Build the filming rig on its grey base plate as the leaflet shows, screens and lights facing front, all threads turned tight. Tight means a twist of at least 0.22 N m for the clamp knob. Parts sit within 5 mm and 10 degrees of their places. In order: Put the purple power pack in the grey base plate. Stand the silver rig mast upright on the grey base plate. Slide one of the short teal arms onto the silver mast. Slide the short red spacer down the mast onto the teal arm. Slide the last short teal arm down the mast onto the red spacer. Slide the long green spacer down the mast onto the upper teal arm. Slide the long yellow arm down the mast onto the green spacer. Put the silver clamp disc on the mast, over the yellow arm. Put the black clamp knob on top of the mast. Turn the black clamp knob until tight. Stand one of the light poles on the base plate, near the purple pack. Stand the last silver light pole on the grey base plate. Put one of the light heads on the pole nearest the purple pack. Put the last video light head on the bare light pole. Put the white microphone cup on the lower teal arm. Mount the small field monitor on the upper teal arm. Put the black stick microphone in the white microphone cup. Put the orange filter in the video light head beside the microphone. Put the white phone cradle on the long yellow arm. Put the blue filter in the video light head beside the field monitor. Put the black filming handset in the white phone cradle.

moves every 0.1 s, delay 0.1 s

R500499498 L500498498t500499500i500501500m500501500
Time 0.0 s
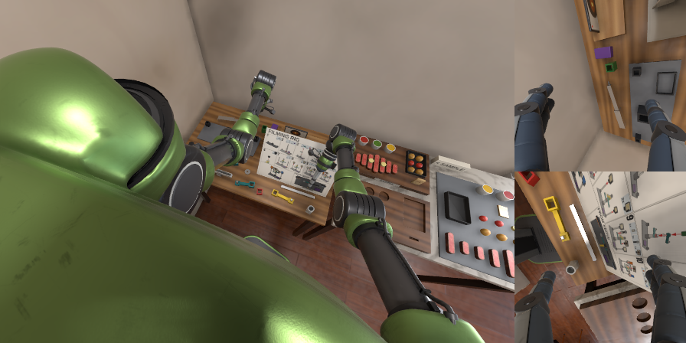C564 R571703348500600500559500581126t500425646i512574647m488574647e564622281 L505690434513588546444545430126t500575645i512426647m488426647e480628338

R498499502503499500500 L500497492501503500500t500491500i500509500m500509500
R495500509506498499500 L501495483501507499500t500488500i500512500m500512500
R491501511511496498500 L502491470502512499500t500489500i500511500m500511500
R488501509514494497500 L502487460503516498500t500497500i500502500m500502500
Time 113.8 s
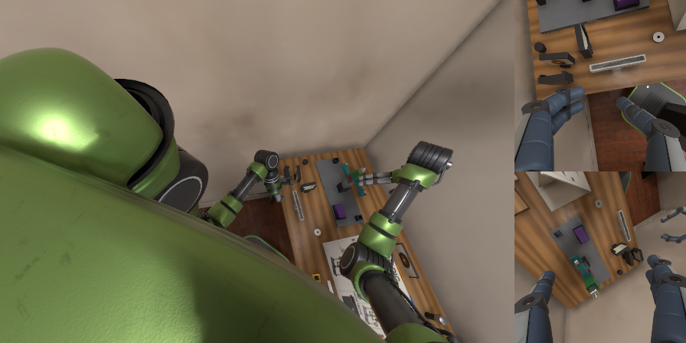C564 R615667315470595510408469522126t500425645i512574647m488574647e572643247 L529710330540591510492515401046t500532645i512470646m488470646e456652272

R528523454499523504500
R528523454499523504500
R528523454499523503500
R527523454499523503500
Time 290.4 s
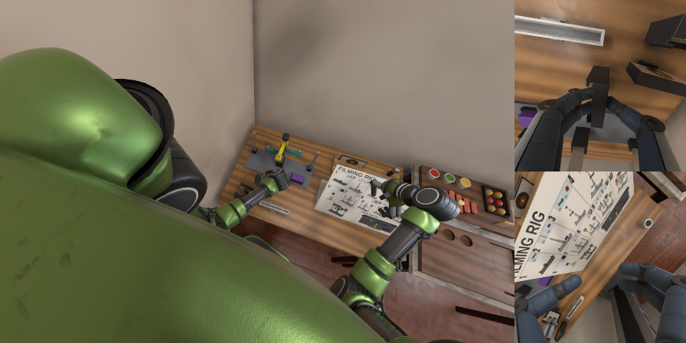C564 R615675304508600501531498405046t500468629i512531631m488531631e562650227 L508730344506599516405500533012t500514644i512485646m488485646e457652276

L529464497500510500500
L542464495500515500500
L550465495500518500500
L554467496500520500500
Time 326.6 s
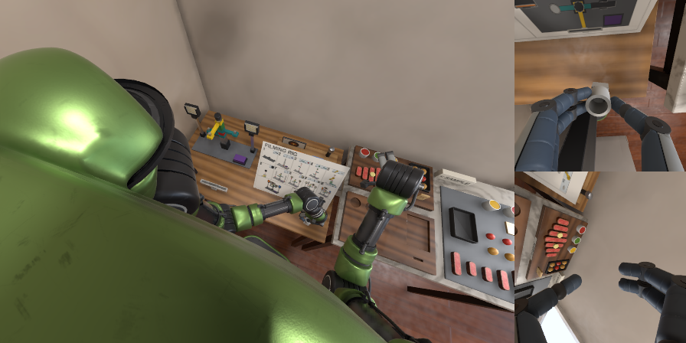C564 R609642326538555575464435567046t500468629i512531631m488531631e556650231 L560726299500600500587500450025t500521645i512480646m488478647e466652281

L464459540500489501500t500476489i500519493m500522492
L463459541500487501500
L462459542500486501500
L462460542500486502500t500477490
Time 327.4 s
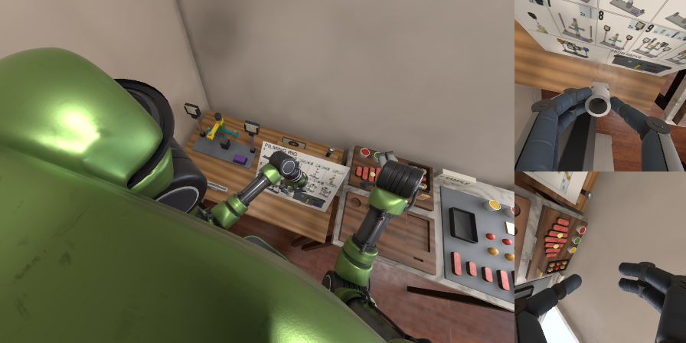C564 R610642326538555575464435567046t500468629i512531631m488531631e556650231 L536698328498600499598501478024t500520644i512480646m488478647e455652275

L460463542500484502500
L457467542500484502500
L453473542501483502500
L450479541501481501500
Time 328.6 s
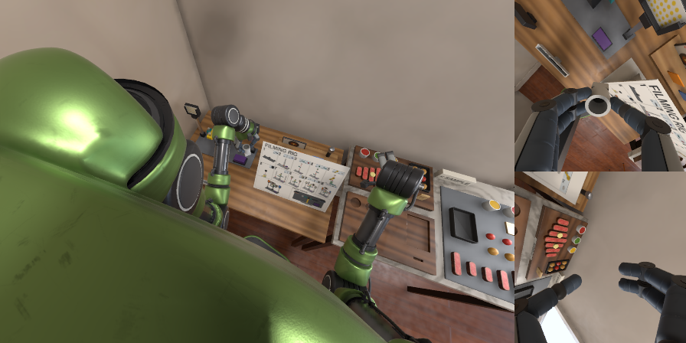C564 R610642326538555574464435567046t500468629i512531631m488531631e556650231 L485676371497600498590503543024t500520644i512480646m488478647e461652283

L445487540502480501500
L445487540501480500500
L444487540501480500500
L444486540501480500500
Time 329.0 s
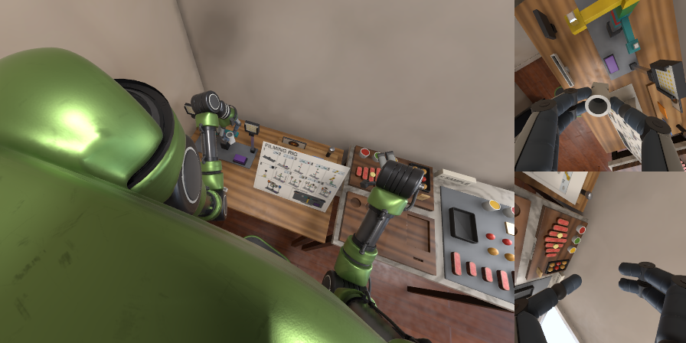C564 R610642326538555574464435567046t500468629i512531631m488531631e557650231 L468672383498600498579503562024t500520644i512480646m488478647e460651294

L445486540502480500500t500478491m500523491
R500500499 L446487539502480500500
L448490539501480500500
L451496539501481500500
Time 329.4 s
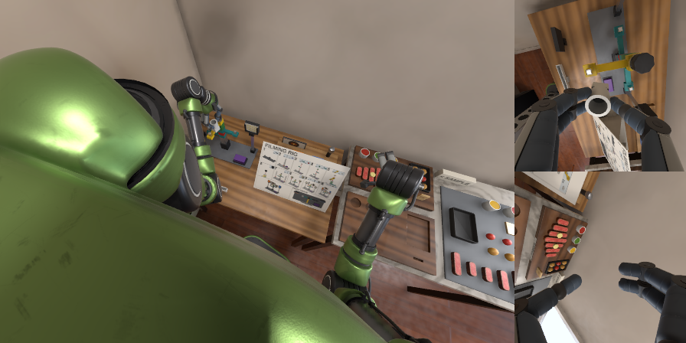C564 R610642326538555574464435567046t500468629i512531631m488531631e557650231 L447667399499600499559501581024t500520644i512480646m488478646e455647307

L460507539501483500500
L470520538501486500500
L483534537501490500500
L493545534501493501500
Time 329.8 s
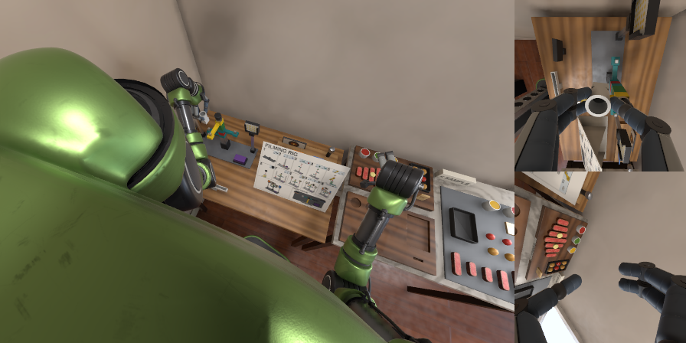C564 R610642326538555574464435567046t500468629i512531631m488531631e557650231 L435670412500600499544501590024t500520644i512480646m488478646e450643318

L500551529501495501500
L504550523
L504542516501498500500
R500499498 L504532509
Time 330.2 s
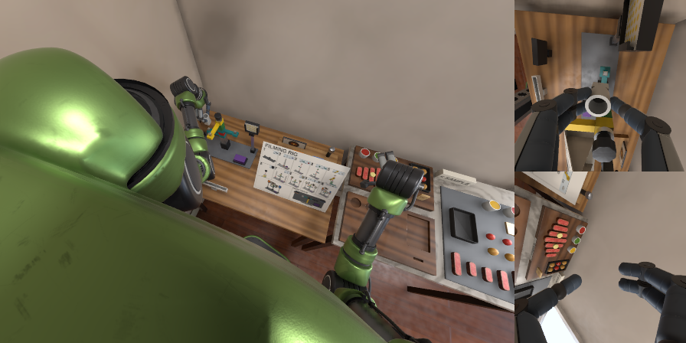C564 R610642326538555574464435567046t500468629i512531631m488531631e557650230 L433686423500600499537501593024t500520644i512480646m488478646e449639324

L503519504
L502510501
L501504499t500483495i500515495m500519493
Lt500486496i500513496m500517494
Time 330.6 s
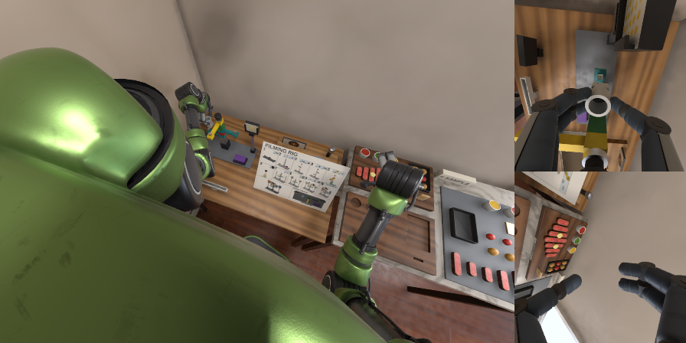C564 R610642326538555574464435567046t500468629i512531631m488531631e557650230 L434695426500600499536501593024t500520644i512480646m488478646e449638326

L501499498501500500500t500485495
Lm500516494
L500499499
L500499499
hold
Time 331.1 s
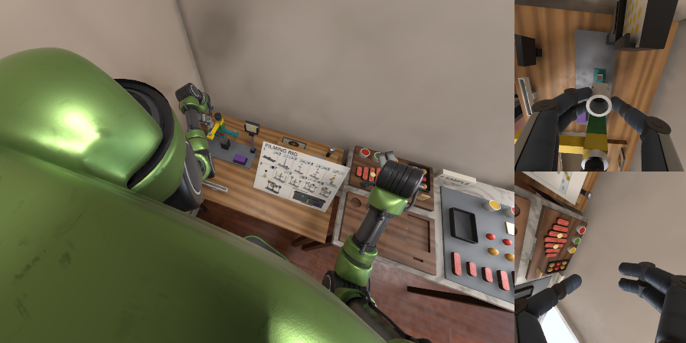C564 R610642326538555574464435567046t500468629i512531631m488531631e557650231 L434695426500600500536500593025t500521645i512480646m488479646e449639325

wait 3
L501498498
L501498497
L501498497
hold
hold
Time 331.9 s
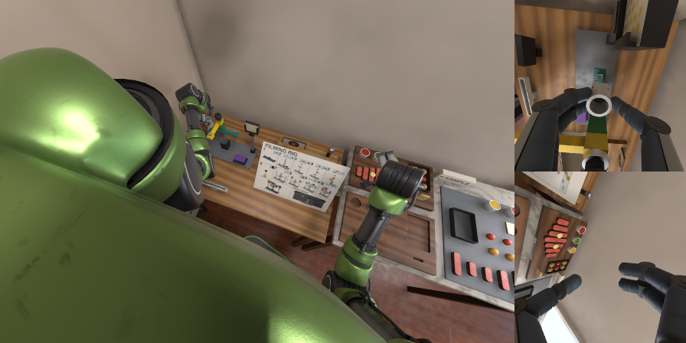C564 R610642326538555574464435567046t500468629i512531631m488531631e557650231 L434695426500600500536500593025t500521645i512480646m488479646e449639325

L494504500500499500500
L489510502499498500500
L487511502
L490508501
L494506500
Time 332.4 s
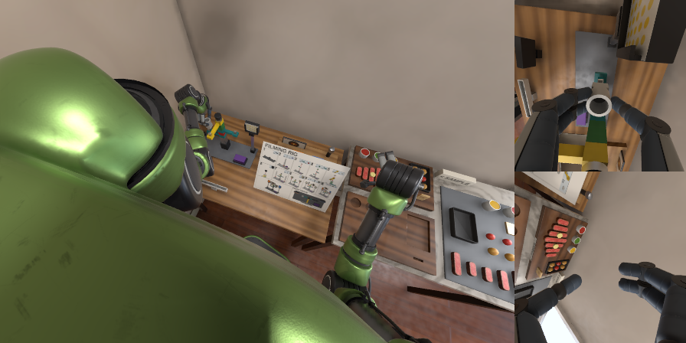C564 R610642326538555574464435567046t500468629i512531631m488531631e557650231 L431698426500600499535501594025t500521645i512480646m488479646e448638327

L498507499
L500509499
L501509499
L501510498
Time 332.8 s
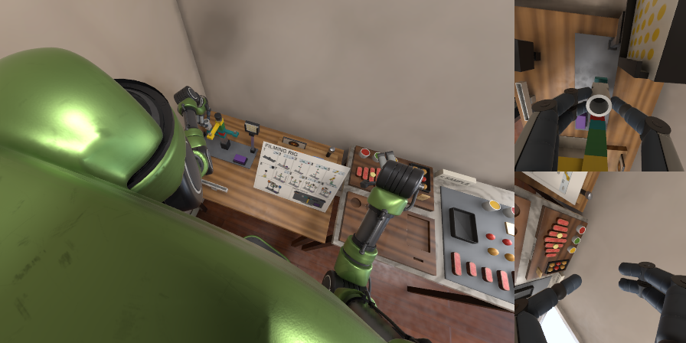C564 R610642326538555574464435567046t500468629i512531631m488531631e557650231 L430701427500600499534501594025t500521645i512480646m488479646e447637328

L500511498
L500510498
L500508498
L500504499
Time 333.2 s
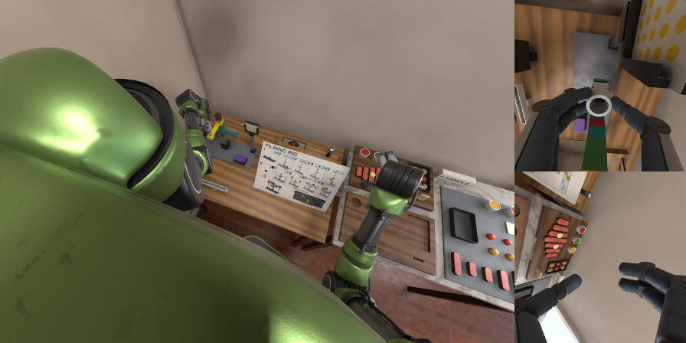C564 R610642326538555574464435567046t500468629i512531631m488531631e557650231 L430705427500600499535501594025t500521645i512480646m488479646e447637328

hold
hold
hold
Lt500492497i500506498m500508497
L500498498t500499500i500501500m500501500
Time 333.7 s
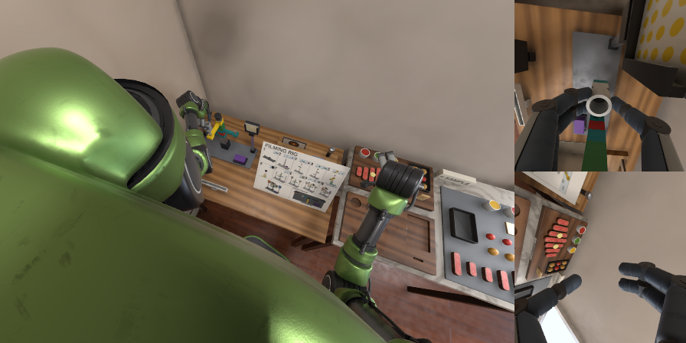C564 R610642326538555574464435567046t500468629i512531631m488531631e557650231 L430706427500600499535501594025t500521645i512480646m488479646e447636328

Lt500501500i500498500m500499500
Lt500502500i500497500m500497500
Lt500503500i500496500m500496500
L501497499t500508500i500491500m500492500
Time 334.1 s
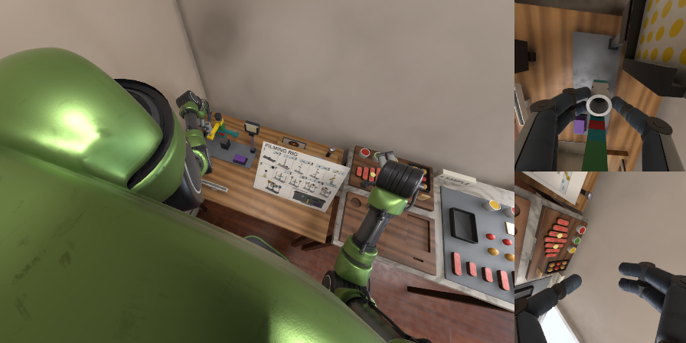C564 R610642326538555574464435567046t500468629i512531631m488531631e557650231 L429706427500600499535501594030t500524645i512478646m488476646e447637328

L501491499t500508500
L501484499
L500476497i500497500
L501470495
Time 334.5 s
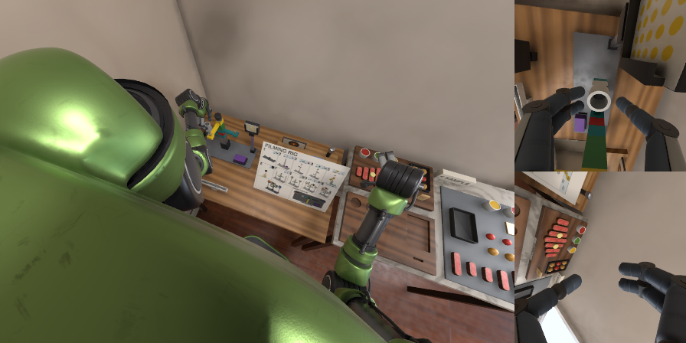C564 R610642326538555574464435567046t500468629i512531631m488531631e557650231 L430703427500600499535501594045t500532645i512470646m488469647e447637328

L502464489
L503460482
L505457471
L507457463
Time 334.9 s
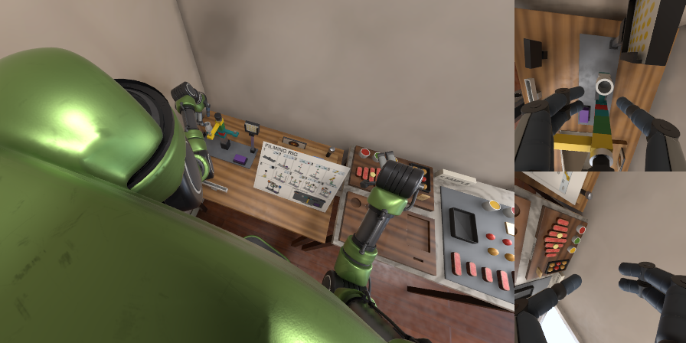C564 R610642326538555574464435567046t500468629i512531631m488531631e557650230 L430691423500600499535501594046t500532645i512469646m488469647e448639324

L510458456
L512461453500502500500
L518468452499505500500
L524477453499507500500
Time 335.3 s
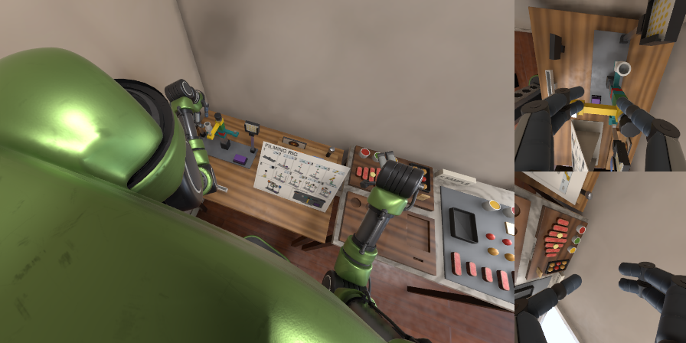C564 R610642326538555574464435567046t500468629i512531631m488531631e557650231 L433677409500600500536500593046t500532645i512469646m488469647e450644314

L533490455499510500500
L540501458499513500500
L546511460499515499500
L549516461500516499500
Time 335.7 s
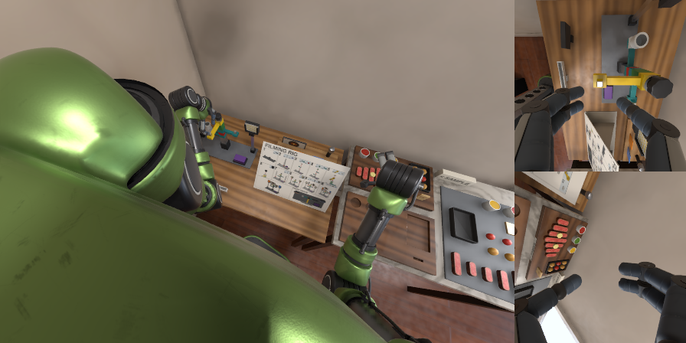C564 R610642326538555574464435567046t500468629i512531631m488531631e557650231 L445674394499600499547501588046t500532645i512469646m488469647e455649302

L550519462500517499500
L550519462500517499500
L550519463500517500500
L551520462500517499500
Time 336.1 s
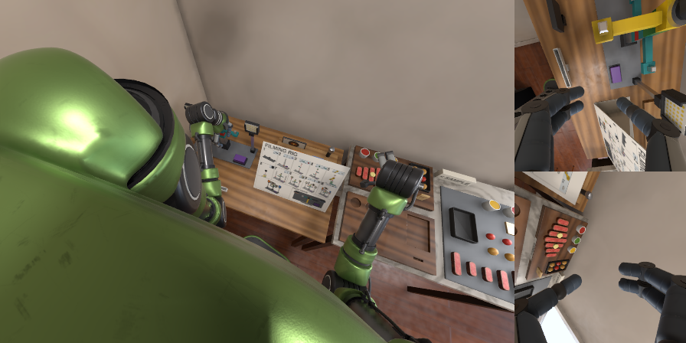C564 R610642326538555574464435567046t500468629i512531631m488531631e557650231 L462681381500600499564501577046t500532645i512469646m488469647e459652288

L550520462500517499500
L550520461500515499500
L548519460500513499500
L548519459500510499500
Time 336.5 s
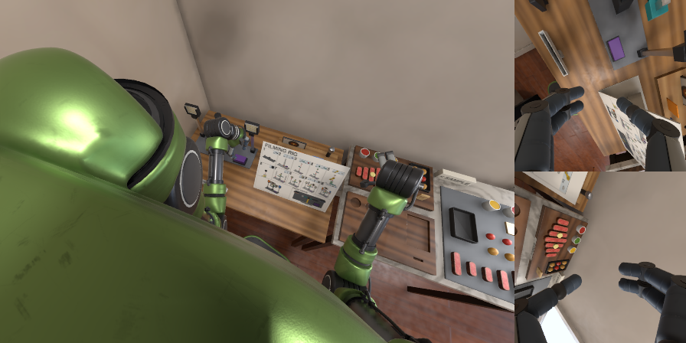C564 R610642326538555574464435567046t500468629i512531631m488531631e557650231 L477687370500600500576501565046t500532645i512469646m488469647e461652275

L545517461500508499500
L541516463500506499500
L535514468500505500500
L527511474500504500500
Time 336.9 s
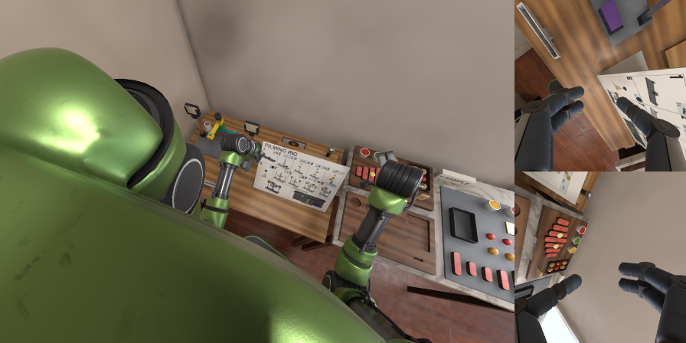C564 R610642326538555574464435567046t500468629i512531631m488531631e557650231 L493693357500600500583500556046t500532645i512469646m488469647e457651264

L517507484
L508503492
hold
hold
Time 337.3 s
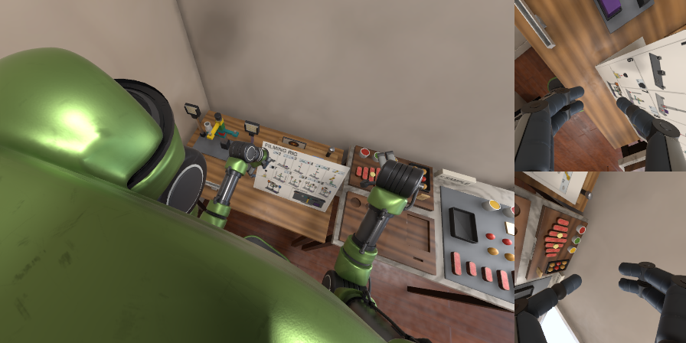C564 R610642326538555574464435567046t500468629i512531631m488531631e557650231 L500696350499600500585501553046t500532645i512469646m488469647e453650261

hold
hold
hold
L499500500
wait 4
B501501505
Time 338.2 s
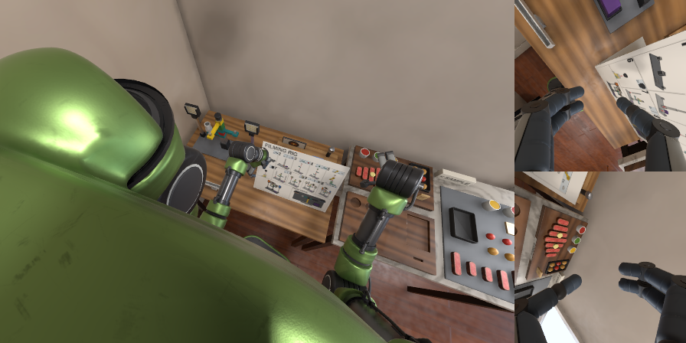C564 R610642326538555574464435567046t500468629i512531631m488531631e557650231 L500696350500600500584501554046t500532645i512469646m488469647e454650261

B502503513
B504504522
B505505531
B506506539
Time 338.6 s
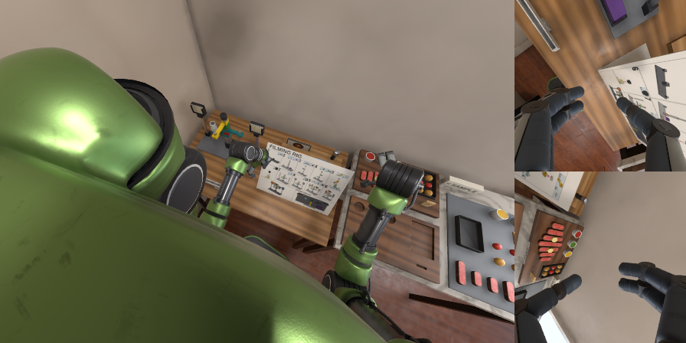C564 R610642327538555575464435566046t500468629i512531631m488531631e556650231 L500696351500600500584501554046t500532645i512469646m488469647e454650262

B508508547
B509509555
B510511561
B510512567
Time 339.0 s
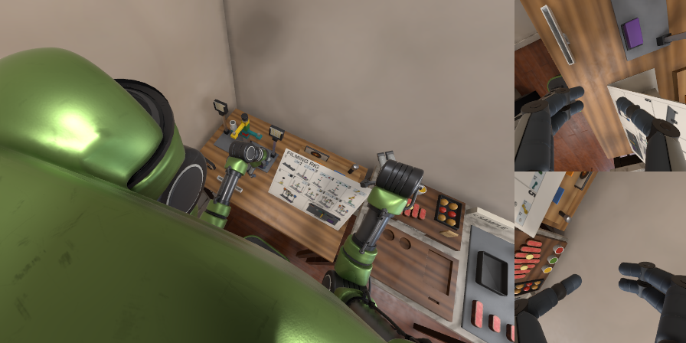C564 R610642326538555575464435567046t500468629i512531631m488531631e556650232 L500696350500600500584501554046t500532645i512469646m488469647e453650262

B511512572
B512513576
B513514578
B512514580
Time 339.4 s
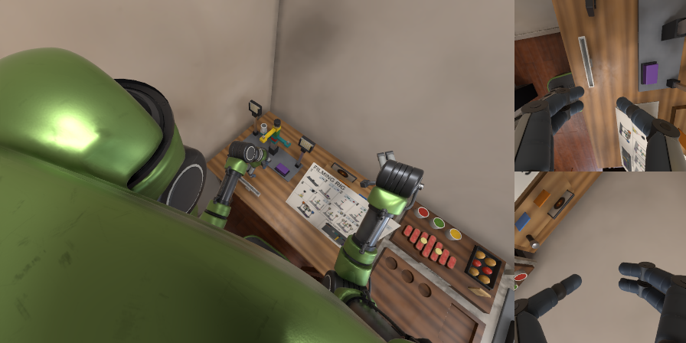C564 R610642326538555574464435567046t500468629i512531631m488531631e556650231 L500696350500600500584501554046t500532645i512469646m488469647e453650261

B512514581
B513514581
B513514579
B512513577
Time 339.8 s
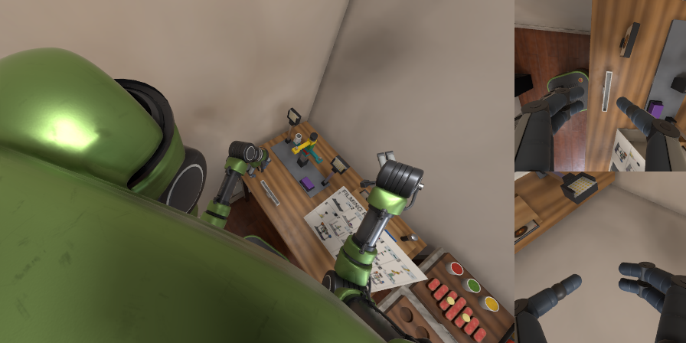C564 R609642326538555574464435567046t500468629i512531631m488531631e557650228 L500696350500600500584500554046t500532645i512469646m488469647e454650261

B511512574
B511512569
B510511564
B509510558
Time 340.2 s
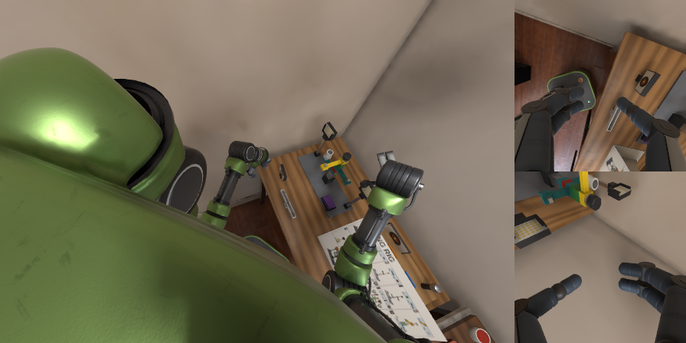C564 R609642326538555574464435567046t500468629i512531631m488531631e557650229 L500696350500600500584500554046t500532645i512469646m488469647e454650261

B508509551
B507507543
B506506535
B504504527
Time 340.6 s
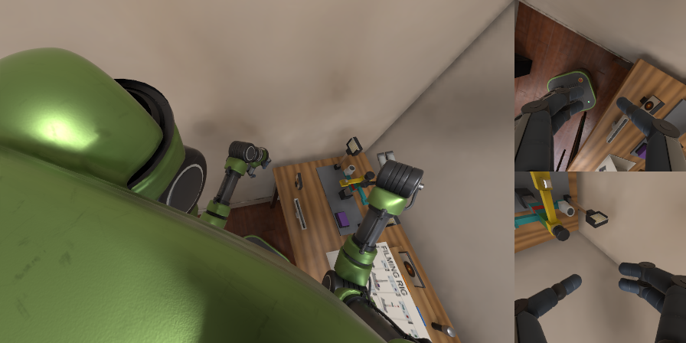C564 R610642326538555574464435567046t500468629i512531631m488531631e557650231 L500697350500600500584500554046t500532645i512469646m488469647e454650261

B503503518
B501501508
hold
hold
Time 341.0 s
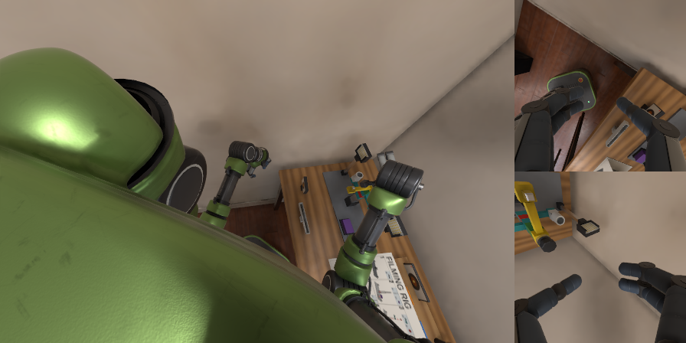C564 R610642326538555574464435567046t500468629i512531631m488531631e557650231 L500697350500600500584500554046t500532645i512469646m488469647e454650261

hold
hold
hold
hold
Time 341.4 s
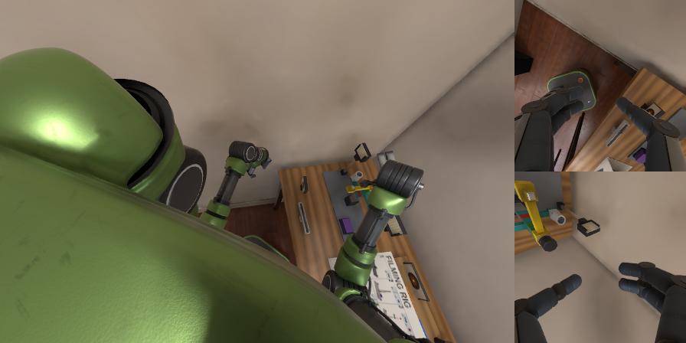C564 R610642326538555574464435567046t500468629i512531631m488531631e556650231 L500696350500600500584501554046t500532645i512469646m488469647e453650261

Rt500497503i500503503m500503503
Rt500486512i500513512m500514512
Rt500470516i500529516m500530516
Rt500466513i500537512m500537512
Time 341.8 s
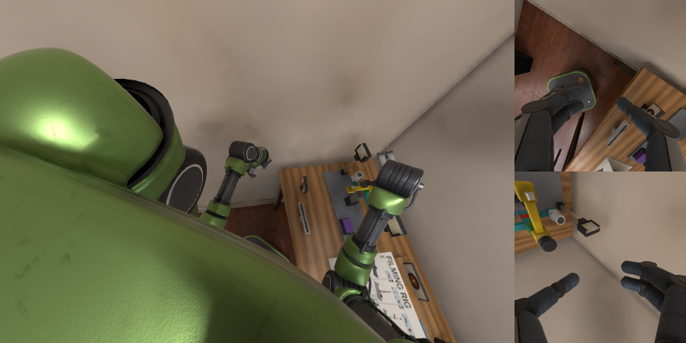C564 R610642326538555574464435567062t500460637i512539638m488539638e557650231 L500696350500600500584501554046t500532645i512469646m488469647e454650261

Rt500472506i500525506m500525506
Rt500485501
Rt500493499i500506499m500506499
Ri500504499m500504499
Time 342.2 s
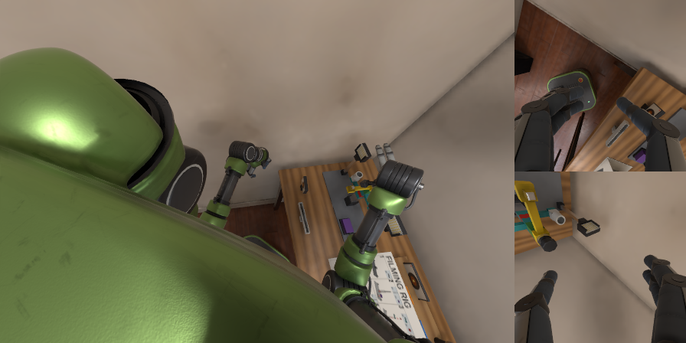C564 R610642326538555574464435567126t500426646i512571647m488571647e557650231 L500696350500600500584501554046t500532645i512469646m488469647e454650261

Rt500500499i500500499m500500499
R497503503498498499500t500510500i500489500m500490500
R494509509496495497500t500512500i500488500m500488500
R490516516493491495500t500512500i500488500m500488500
R486522522491487494500t500511500i500489500m500489500
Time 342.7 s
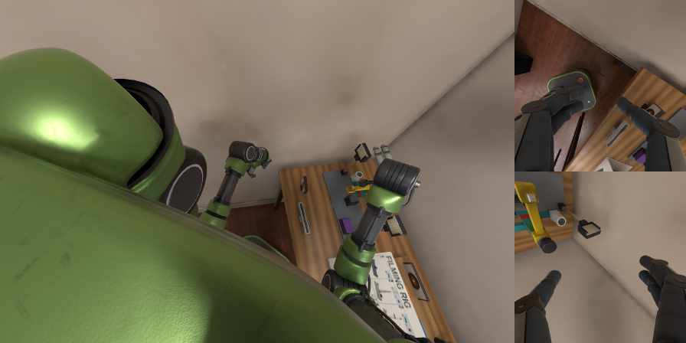C564 R609644328537556574460438567109t500435646i512562647m488562647e557650232 L500696350500600500584500554046t500532645i512469646m488469647e453650261

R482528525490484493500t500511500i500488500m500489500
R480534525489483492500t500511500i500488500m500489500
R478539523488482492500t500511500i500488500m500489500
R476542521488481492500t500511500i500488500m500488500
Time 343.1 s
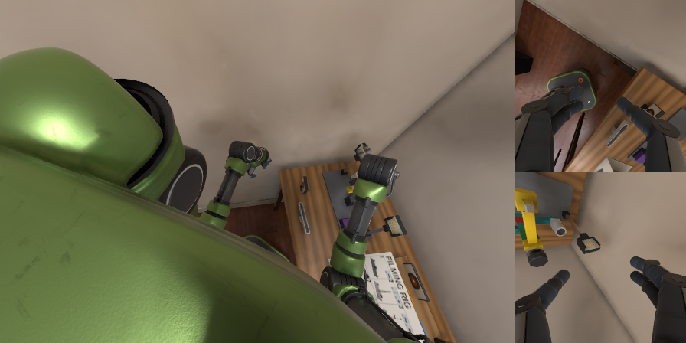C564 R603654337528563572443450565084t500448646i512549647m488550647e556650234 L500696350500600500584501554046t500532645i512469646m488469647e454650261

R475545518488481492500t500511500i500488500m500488500
R474547516488481492500t500511500i500490500m500488500
R473548512488481492500t500505500i500495500m500495500
R473548510488481492500t500505500i500496500m500496500
